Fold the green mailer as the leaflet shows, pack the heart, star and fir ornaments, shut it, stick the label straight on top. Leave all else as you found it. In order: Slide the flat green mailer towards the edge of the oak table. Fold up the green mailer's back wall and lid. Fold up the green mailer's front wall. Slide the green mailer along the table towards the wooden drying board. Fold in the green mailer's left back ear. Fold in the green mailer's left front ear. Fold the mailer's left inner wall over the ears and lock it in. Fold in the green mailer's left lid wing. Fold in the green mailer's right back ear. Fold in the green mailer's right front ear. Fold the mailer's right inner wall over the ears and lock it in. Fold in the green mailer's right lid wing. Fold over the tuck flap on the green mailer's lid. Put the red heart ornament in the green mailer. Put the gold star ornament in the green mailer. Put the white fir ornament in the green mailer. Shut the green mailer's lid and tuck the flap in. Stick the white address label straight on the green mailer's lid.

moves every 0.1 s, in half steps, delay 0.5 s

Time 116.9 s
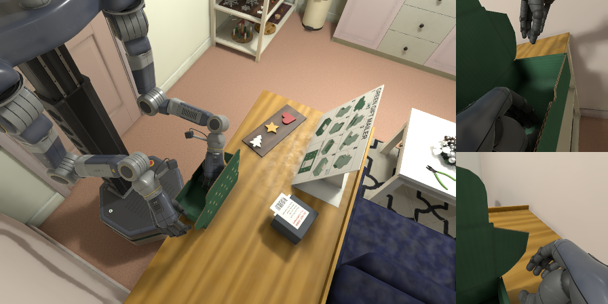C558 R471705317548588502526488404032t515523624i521570625m504570625r488571622l472572610e370696358 L483730363474595485485512598010t517463623i521437625m504440623r488438619l473433610e431694434

R502494483495464498500
R502496483496464497500
R502496483496462497500
R500494484495462498500
R500494484495462498500
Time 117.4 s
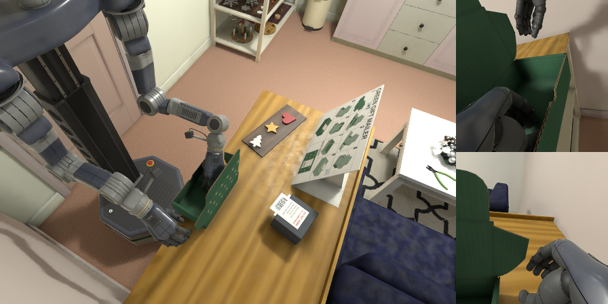C558 R470703311547587514558482420032t515523624i521570625m504570625r488571622l472572610e369696360 L483730363474595485485512598010t517463623i521437625m504440623r488438619l473433610e431694434

R500494484496462497500
R498496485496464497500
R499496487495466498500
R500496491497478499500
hold
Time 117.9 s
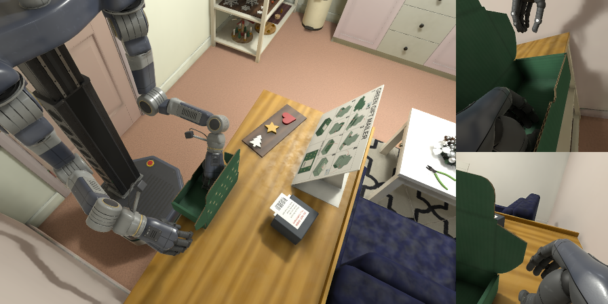C558 R470702307541587526581478446032t515523624i521570625m504570625r488571622l472572610e376696356 L483730363474595485485512598010t517463623i521437625m504440623r488438619l473433610e431694434

hold
R522504494510502506500
R544506484522502511500
R555504480528502514500
R558506481531504515500
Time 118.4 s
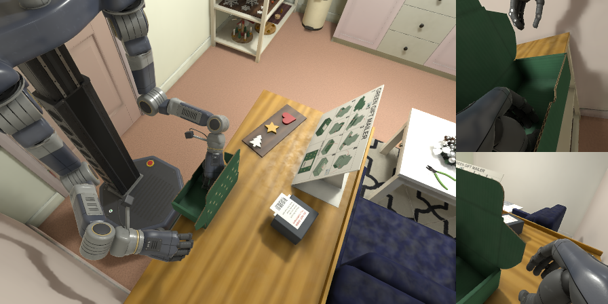C558 R469700304535587534592475471032t515523624i521570625m504570625r488571622l472572610e385694348 L483730363474595485485512598010t517463623i521437625m505440623r488439619l473433610e431694434

R559506487531500515500
R555506499531494510500
R543506519527484503500
R528506537523478496500
R498506545516484496500
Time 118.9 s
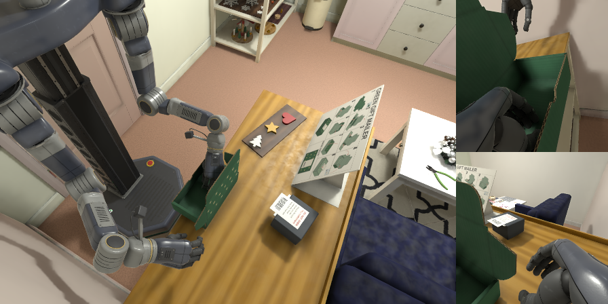C558 R478701301528583549593488466032t515523624i521570625m504570625r488571622l472572610e393691340 L483730363474595485485512598010t517463623i521437625m504440623r488439619l473433610e431694434

R471506546510492497500
R463510548510504497500
R468512550512514498500
R489508554516518496500
R513500552519522494500
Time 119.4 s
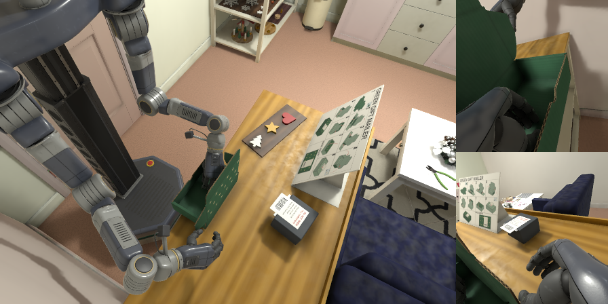C558 R489702307517568571597500477032t515523624i521570625m504570625r488571622l472572610e405683331 L483730363474595485485512598010t517464623i521437625m505440623r488439619l473433610e431694434

R526498543519524494500t502497501
R527498531517524493500t503497501
R517498518510516497500t504497501
Rt504498501
R505500502500502500500
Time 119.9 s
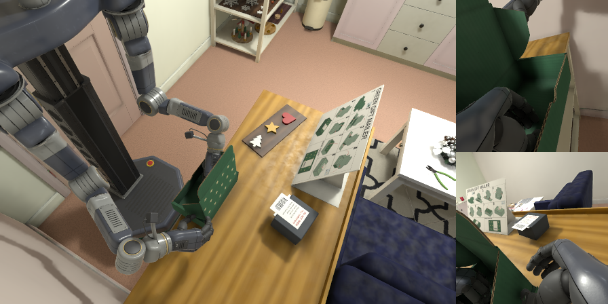C558 R483703319526559577595500468029t513526624i521570625m504570625r488571622l472572610e395691342 L483730363474595485485511598010t517464623i521437625m505440623r488439619l473433610e431694434

Rt503500500
Rt503501500
Rt502502500i500496500m500496500r500496500l500497499
R505502504500502500500t501502500m500495500r500495500l500496500
R507502505502504499500i500496500m500495500r500495500l500495500
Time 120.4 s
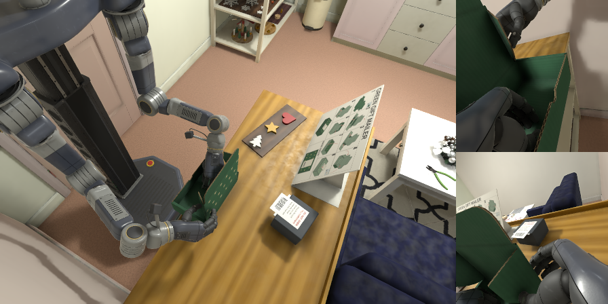C558 R487702325538550578590501456033t514522625i521570625m504570625r488571622l472572610e390694349 L483730363474595485485512598010t517464623i521437625m505440623r488439619l473433610e431694434

R508500507502504499500t500501500i500495500m500495500r500495500l500495500
R507502505500504500500m500495500r500495500l500494500
R508502507500504500500i500495500m500495500r500495500l500494500
R508502507500504500500i500495500m500495500r500495500l500494500
R508502507502504499500i500495500m500495500r500495500l500494500
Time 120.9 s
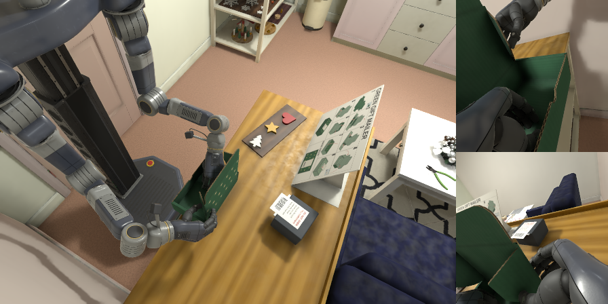C558 R487703325539549578589500455028t515523625i521566625m504566625r488567622l472569609e390694349 L483730363474595485485512598010t517464623i521437625m505440623r488439619l473433610e431694434

R508502507502504499500i500495500m500499500r500495500l500494500
R508502507500504500500i500495500r500494500l500494500
R508502507500504500500t502505499i500499499m500499499r500499500l501497500
R507502508502504499500t503522495i499492497m500494498r500497499
R507502508502504499500t505537486i499485492m500490495r501495498
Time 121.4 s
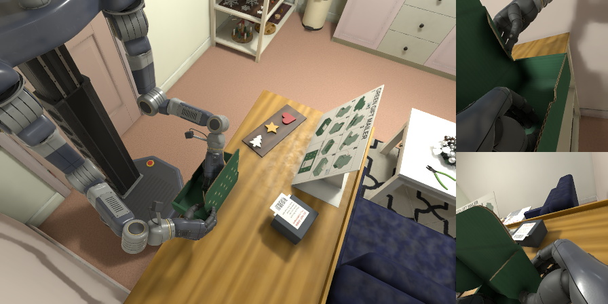C558 R489703326542548577588500452021t514523625i521560625m504559626r488559622l472560609e389694350 L483730363474595485485512598010t517464623i521437625m505440623r488439619l473433610e431694434

Rt506542479i499478489m500488494r501492497l500497499
R505500504t504532483i499481490r501492497l501496498
Rt505533482i499479489m501488495
Ri499478489l501497499
R502500503t503525489i499483493m501491497r501495498l501498500
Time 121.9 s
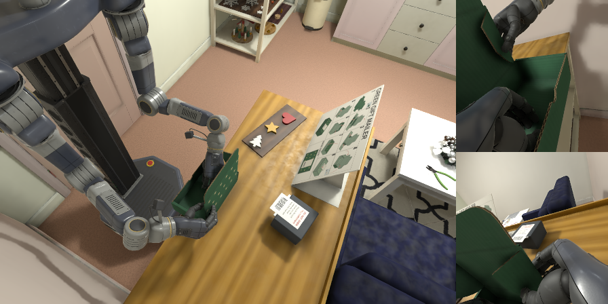C558 R490703327545547576586500448008t515532623i521554624m504555624r487555622l473554609e387694351 L483730363474595485485512598010t517464623i521437625m505440623r488439619l473433610e431694434

R497500499499498503500t501509497i500495498m501498499r500498499l501500500
R492498493t500500499i499501499m500501499r500501500l500501500
R487498489497496502500t500499499i498503499m500503499r500502500l499502500
R485498481497496502500t500498500i499504500m499503499r500503500l500503500
R482498476497496502500t500497500i499504500m500503499r500503499l500505500
R479496471495496503500t500488501i500515501m500515500r499519500l499518500
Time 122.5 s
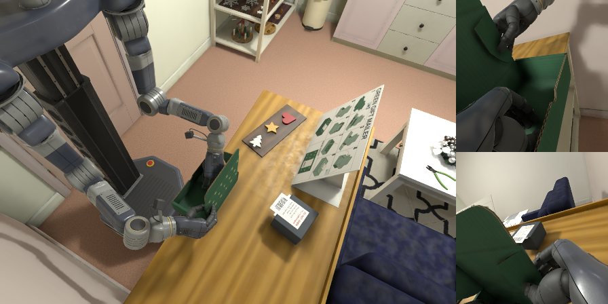C558 R490703327546547575585500448001t515536622i522552624m503553624r488553621l472552609e387694351 L483730363474595485485511598010t517464623i521437625m505440623r488439619l473433610e431694434

R476492465491496505500t500483501i500520500m501516500r500518499l499519501
R472486458488494507500t500486501m501516500r501512499
R468478459479498507500t500496501i500506500m501507501r501504499l501509500
R464468465470502508500m501502501r500501500
R467462477466504510500m500499501
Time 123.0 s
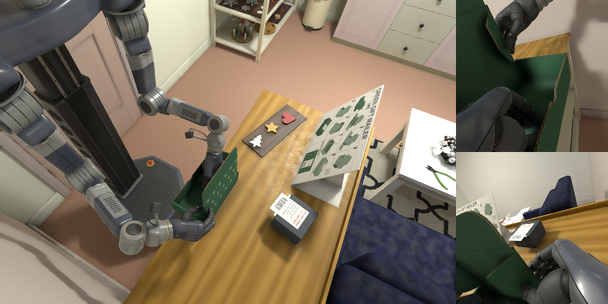C558 R487702324542549576587500452012t515531623i520558624m502559624r487559622l472556609e388694350 L483730363474595485485512598010t517463623i521437625m505440623r488439619l473433610e431694434

R474456487464506509500
R488444500464506506500m500499500
R500430512464508506500
R506422519463508504500
R509422520465508503500
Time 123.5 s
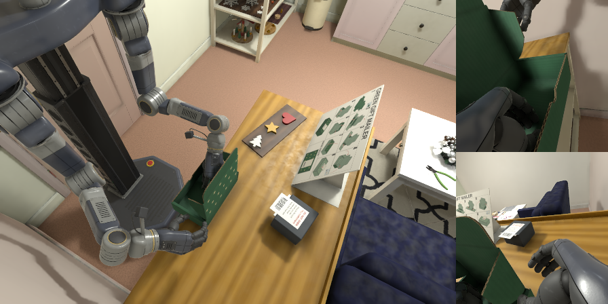C558 R478698313538564567588497453044t515517624i520576625m504576625r488575621l472577610e390693346 L483730363474595485485512598010t517464623i521437625m505440623r488439619l473433610e431694434

R515426523465508503500
R521432529466510505500
R529442536465510503500
R538452543464510502500
R546462550464510502500
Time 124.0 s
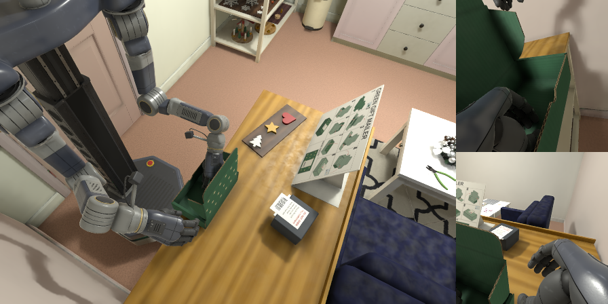C558 R474682312537585538585486450042t515518624i520576625m504575625r487576621l472578609e391693346 L483730363474595485485512598010t517463623i521437625m505440623r488439619l473433610e431694434

R551470554464510502500
R545476548469508501500
R538482539477506499500
R521490521488504500500
R507498505496502500500
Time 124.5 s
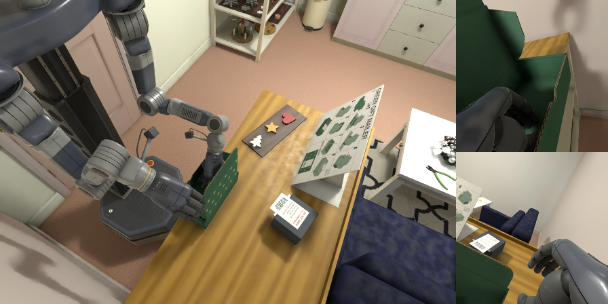C558 R481664320536593505581471449042t515518624i520576625m504575625r487576621l472578609e401689343 L483730363474595485485512598010t517463623i521437625m505440623r488439619l473433610e431694434

hold
hold
hold
hold
R499502498
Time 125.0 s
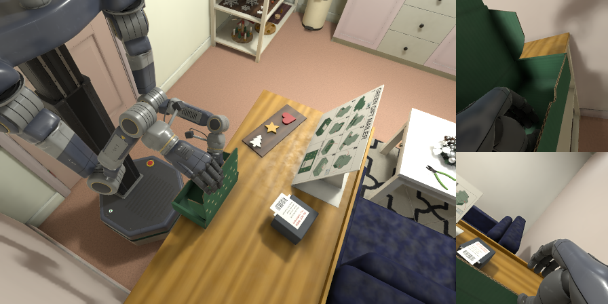C558 R491658330535591479578459452042t515518624i520576625m504575625r487576621l472578609e410686346 L483730363474595485485512598010t517463623i521437625m505440623r488439619l473433610e431694434

hold
hold
hold
R499512507t500505500i501496500m500495500r500495500l500496500
R499526514499500498500
R499538514t500505500m500495500r500495500l500496500
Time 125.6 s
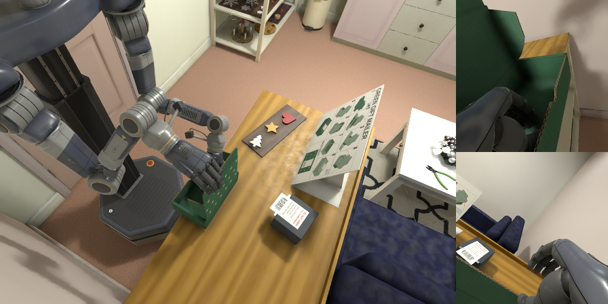C558 R491658330535591479578459452042t515518624i520576625m504575625r487576621l472578609e409686346 L483730363474595485485512598010t517463623i521437625m505440623r488439619l473433610e431694434

R500544509t500504500i500497500m500495500r500495500l500495500
R502542503t500504500i500497501m500495500r500495500l500495500
R503534501t500504500i500497501m500495500r500495500l500495500
R502520499t500505500i500496500m500495500r500495500l500494500
Rt500505500i500494500m500495500r500495500l500494500
Rt500505500i500494500m500495500r500495500l500494500
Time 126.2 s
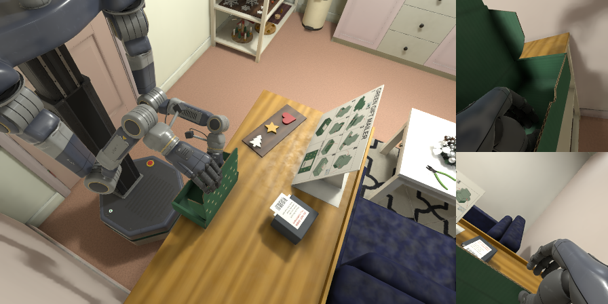C558 R491663332536591478577458453033t515523624i521572625m504570625r487571621l472574609e405688348 L483730363474595485485512598010t517463623i521437625m505440623r488439619l473433610e431694434

Rt500505500i500494500m500495500r500495500l501494500
Rt500505500i500494500m500495500r500495500l500494500
Rt500505500i500494500m500495500r500495500l500494500
Rt500505500i500494500m500495500r500495500l500494500
Rt500505500i500493500m500495500r500495500l500495500
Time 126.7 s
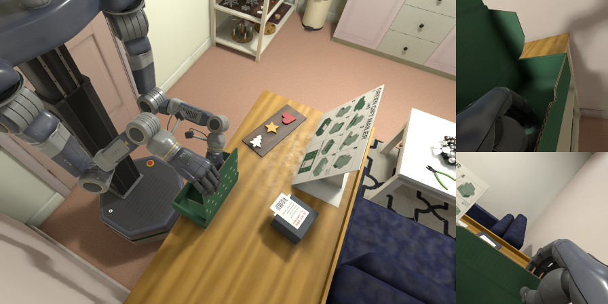C558 R491670333536591478577458453020t515529625i521566626m504562625r487563621l472565609e399691349 L483730363474595485485512598010t517463623i521437625m505440623r488439619l473433610e431694434

Rt500505500i500493500m500496500r500499500
Rt501511496i499494497m500497498r500498499l500497500
Rt502522490i499490494m501495496r501496498
Rt504531484i499486492m501493495r501495498
Rt504529486
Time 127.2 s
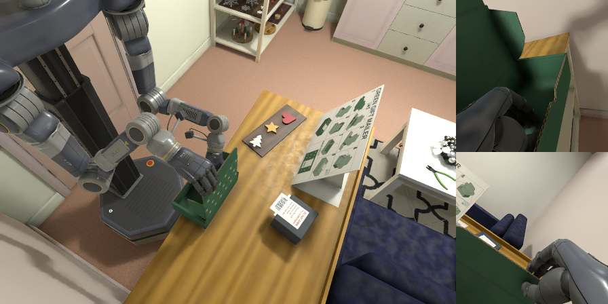C558 R491670333536591478577458453004t515537625i521557626m504555626r487556622l472556610e399691349 L483730363474595485485512598010t517463623i521437625m505440623r488439619l473433610e431694434

Rm500491496l500499500
hold
Rt503528486i496486494
hold
R504498503
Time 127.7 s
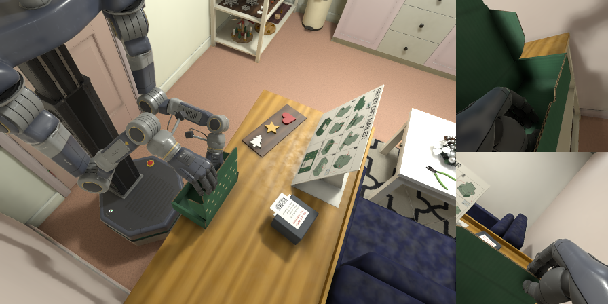C558 R491670333535591478578459453000t515540624i522553625m504553625r487554622l472552610e399691349 L483730363474595485485512598010t517463623i521437625m505440623r488439619l473433610e431694434

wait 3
R496500505492500486500
R491502508485500474500
R487504510483500470500
R487504510482502469500m501491495r501494497
R485508511482502469500
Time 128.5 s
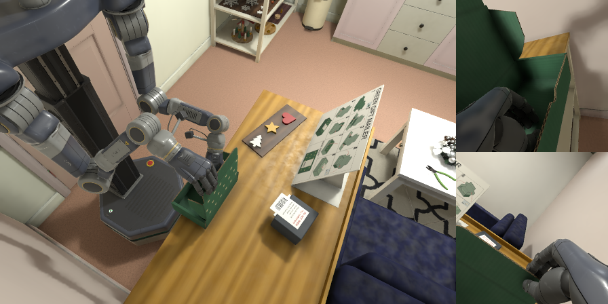C558 R491670333535591478578459453000t515540624i522553625m504553625r488554622l472551610e399691349 L483730363474595485485512598010t517463623i521437625m505440623r488439619l473433610e431694434

R485510511480500468500
R485512511480500468500
R483516510481502470500
R483522510482502469500
R484530509482500469500
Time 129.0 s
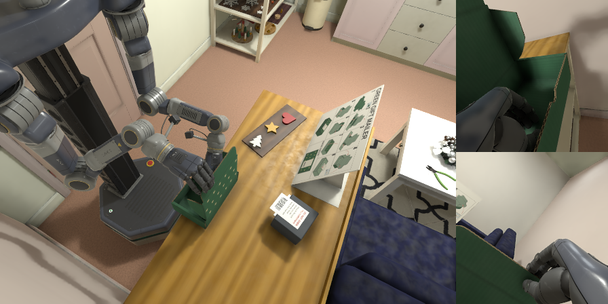C558 R489670334553578468567438459000t515540624i522553625m504553625r488555622l472551610e383695353 L483730363474595485485512598010t517463623i521437625m505440623r488439619l473433610e431694434

R488540507482500471500t504526487i497483492m501489494e460494502
R490548506482502471500e477496492
R498550501482502469500
R509550495482500469500t504525488i502484493
R526544485484500472500
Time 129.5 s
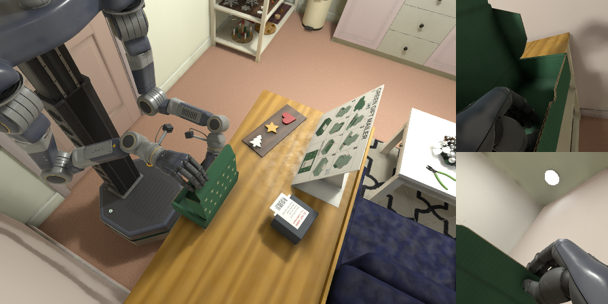C558 R484672337572552455545415472000t516541623i522554625m504554626r488556622l472551610e362695359 L483730363474595485485512598010t517463623i521437625m505440623r488438619l473433610e431694434

R542538477487500477500
R547532474491500484500
R544528476494500490500
R528520484t504527487i499486494m499491496r500497499
R515512494502500499500
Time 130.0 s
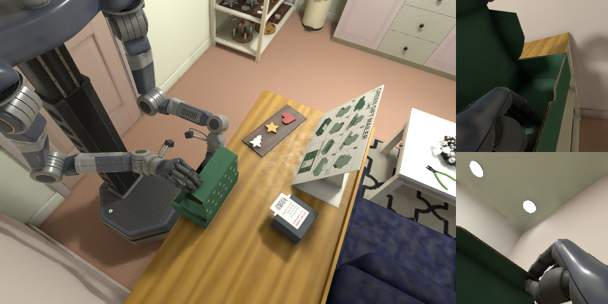C558 R482680339583520449518402490000t515541623i518553625m505553625r488554621l472551610e357694358 L483730363474595484485512598010t517463623i521437625m504439623r488438619l473433610e431694434

hold
hold
R502494499506502510500t503523490i500489495m500492496
R499482503513502518500t501509497i500496499m500497499r500499500
R497476504514500522500t500499500i500501500m500501500r500501500l500501500
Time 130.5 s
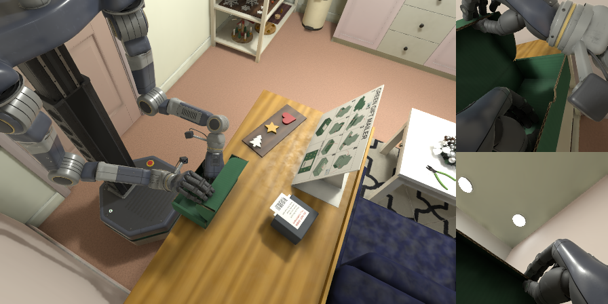C558 R491686333585503448503400499000t516540624i520553625m505553624r488552620l472551610e371696358 L483730363474595485485512598010t517463623i521437625m504440623r488438619l473433610e431694434

R497472504514500522500t500498500i500502500m500503500r500502500l500502500
R497472504515502523500t501497500i500503500m500504500r500503500l500504500
R496476505516502525500t501497500i500504500m500504500r500504500l500505500
R492474502517500527500t500490500i501512500m501511500r500510500l501519500
R490470506517500527500t500489500i501512500m500512500r500510500l500517500
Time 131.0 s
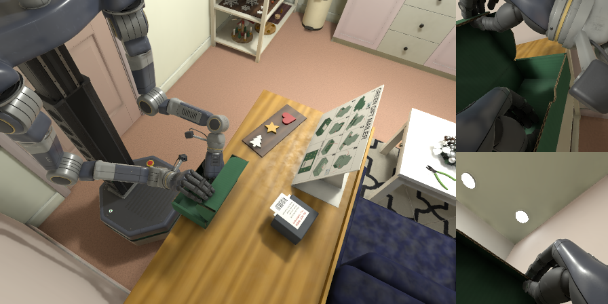C558 R491685333585511448509401495000t515539624i519553625m503553624r487552621l472551610e368696358 L483730363474595485485512598010t517463623i521437625m504440623r488438619l473433610e431694434

R477462513515500526500t500491500r500511501l500512499
R466460521514500524500i501504501m500504501l500504499
R457470529515500526500
R454486533516498528500i501501500 L493530508506500503500
R457508533517496530500 L491528505516500496500
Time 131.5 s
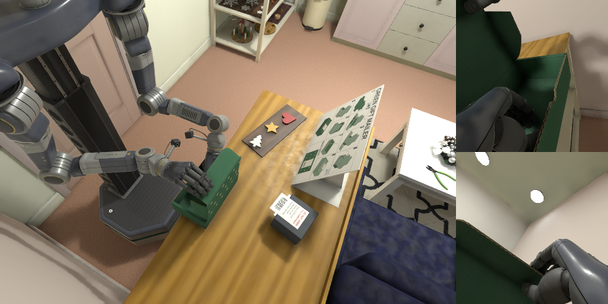C558 R488678335579538452532407480010t515534624i519559625m504560624r487559621l472559610e362695358 L483730363474595485485512598010t517463623i521437625m504440623r488438619l473433610e431694434

R463526532518496531500 L490526503525498488500
R464532529517498530500 L490526503531498485500
R466530528517498530500 L490522503530498483500
R469528527515498526500 L491512505526498485500
R476522523512498521500 L493500508522498490500t499503500i500499500m500496502
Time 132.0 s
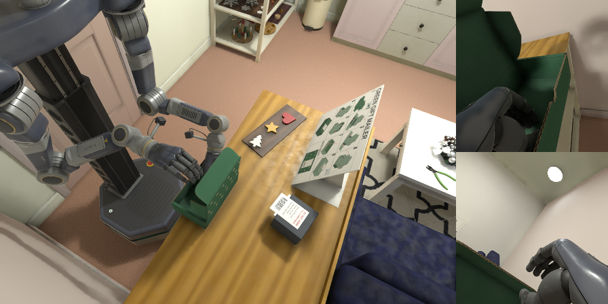C558 R478670342567562460553422468028t515525624i521569626m504569625r487569622l472571609e361695357 L483730363475596485485512598010t517463623i521437625m504439623r488438619l473433610e431694434

R486512512507498512500 L493478508513496495500i500499500m499496501
L494454506502490499500
L495442503493478499500m500499500
L493448504489470501500m500501500
L495452503485468502500
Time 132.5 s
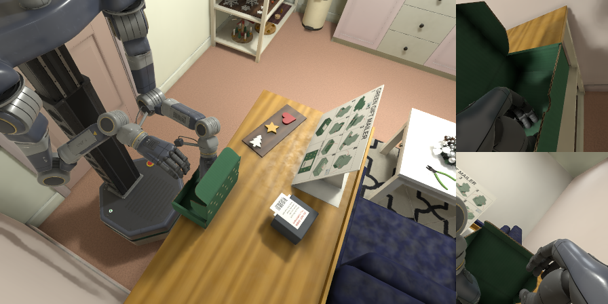C558 R467679350548583473572445459029t515525624i521569625m504569625r487569622l472572609e361695356 L483729362491599505484494598016t516469624i521436625m504439624r488435621l473433610e430694434

R498502501 L497454502485468502500
L495458507485468502500
L491466512484470500500
L489476518481472499500
L485484522480472497500
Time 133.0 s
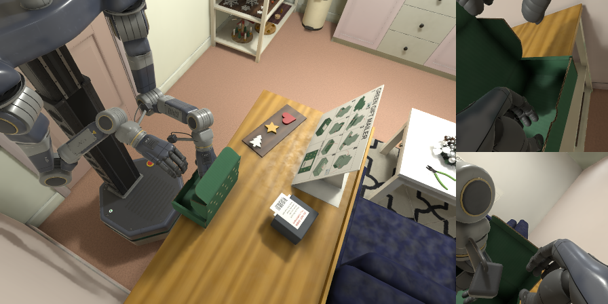C558 R465680352544587476576450458029t515525624i521569625m504569625r487569622l472572609e362695356 L482719363492600504469493595020t515470624i521435625m504435625r488435621l473433610e428695435

L483488528480472497500
L485490531478474498500
L494490542482474496500
L505490554490474494500
L525492566506482494500e491492537
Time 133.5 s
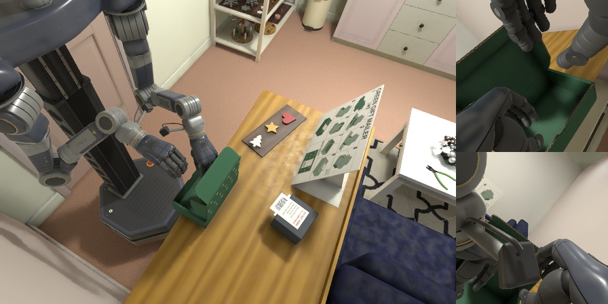C558 R465681352544587476576450458029t515525624i521569625m504569625r487569622l472572609e361695356 L480708365493599486442507581019t515470624i521435625m504436625r488435621l473433610e424696444

L544494574520490495500
L550494577528494496500
L549494576528494496500
L540494560523494496500
L526496543516496496500
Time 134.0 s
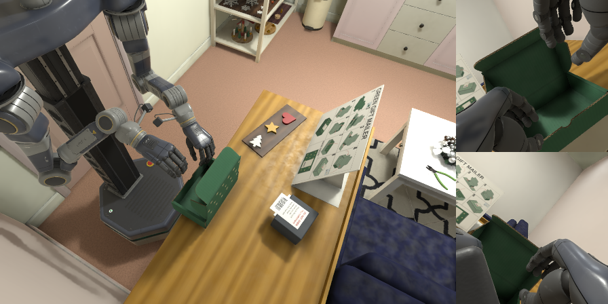C558 R465681352544587476576450458029t515525624i521569625m504569625r487569622l472572609e361695356 L479705375502595469424522561019t515470624i521435625m504436625r488435621l473433610e418694466

L513498523508498498500
L502500508
hold
hold
hold
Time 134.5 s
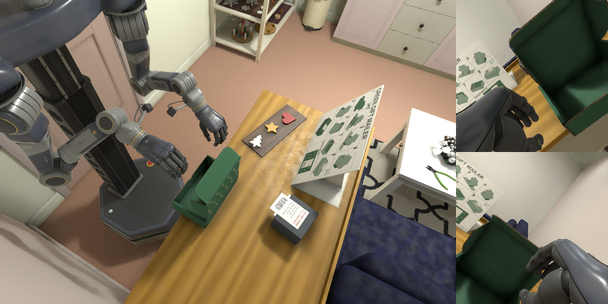C558 R465681352544587476576450458029t515525624i521569625m504569625r487569622l472572609e361695356 L492704395508599490420512559019t515470624i521435625m504436625r488435621l473433610e418695461

hold
R497500499
R495500498 L497498499
hold
R498498501500502500500
R498498501
L498500501
